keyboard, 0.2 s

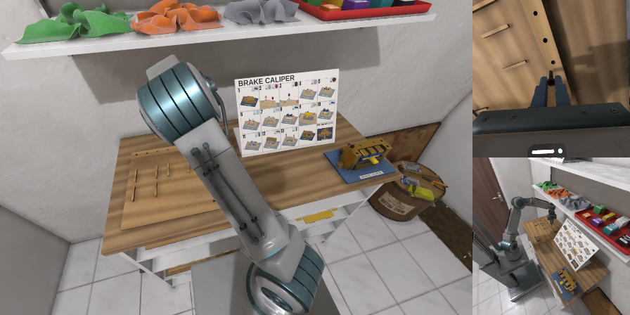R -174 516 566, 0 100 1, 2 -1 100, 12. Base. Head -15 49. Camera 611, 0 75 66, 100 0 0

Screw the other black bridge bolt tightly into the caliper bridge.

> d42 r7 s12 q2 x11
